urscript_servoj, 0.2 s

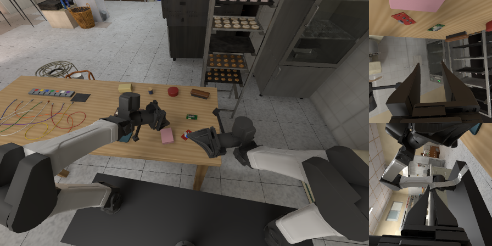R joints 32 7 140 -51 14 -99, 314 39 191, -31 95 -2, 7 0 -100, 4. L joints 9 -14 138 -3 59 -19, 410 167 128, 64 -63 -44, 71 71 3, 39. Camera 27 12 648, 59 10 -80, 16 -99 0
servoj([0.5535, 0.1265, 2.4380, -0.8967, 0.2400, -1.7297]) # right
rq_move(241) # right
servoj([0.1595, -0.2414, 2.4001, -0.0457, 1.0270, -0.3327]) # left
rq_move(122) # left

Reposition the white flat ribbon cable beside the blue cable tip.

rq_move(252) # right
servoj([0.1246, -0.2673, 2.4699, -0.1263, 0.8702, -0.3718]) # left
rq_move(136) # left
